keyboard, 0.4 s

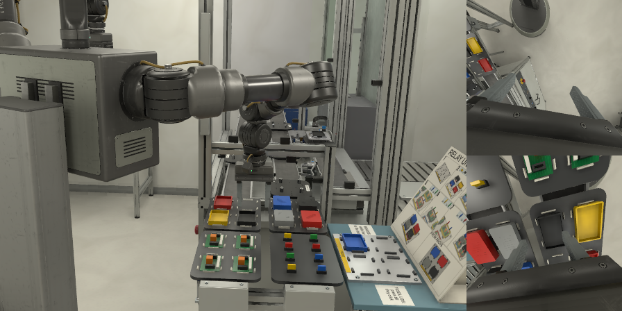R 70 520 1382, 1 100 0, -100 1 5, 69. L -435 161 1589, 0 100 0, -84 0 53, 110. Base. Camera 598, 1 26 97, 100 -2 0

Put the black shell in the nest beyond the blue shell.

R> a14 f18 w6
